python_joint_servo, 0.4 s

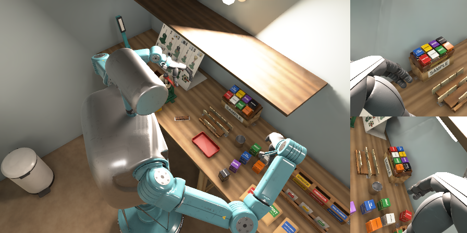R joints 64 37 -36 88 77 -87 -23, 538 -200 1135, 1 0 -100, 51 86 0, 96, tips 15 -11 123, 24 104 125, 6 105 126. L joints -35 62 35 124 75 -50 30, 381 379 1044, 10 -45 -89, -99 -13 -5, 70, tips 15 -4 125, 24 -89 125, 7 -89 125. Torso joints 401. Base. Camera 6 -540 2069, 20 56 -81, 94 -34 -1
right.servo_j([1.124, 0.638, -0.633, 1.538, 1.341, -1.518, -0.405])
right.gripper.move(0.096)
right.move_thumb(0.015, -0.011, 0.123)
right.move_index(0.024, 0.104, 0.125)
right.move_middle(0.006, 0.105, 0.126)
left.servo_j([-0.610, 1.081, 0.610, 2.160, 1.302, -0.865, 0.519])
left.gripper.move(0.070)
left.move_thumb(0.015, -0.004, 0.125)
left.move_index(0.024, -0.089, 0.125)
left.move_middle(0.007, -0.089, 0.125)
torso.move(0.401)
base.move(0.000, 0.000, 0.000)

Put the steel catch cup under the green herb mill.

right.servo_j([1.122, 0.638, -0.633, 1.537, 1.341, -1.516, -0.407])
right.move_thumb(0.016, -0.011, 0.124)
right.move_index(0.024, 0.105, 0.125)
left.servo_j([-0.136, 0.910, 0.020, 2.223, 0.751, -0.866, 1.192])
left.move_thumb(0.016, -0.004, 0.124)
left.move_middle(0.006, -0.089, 0.125)
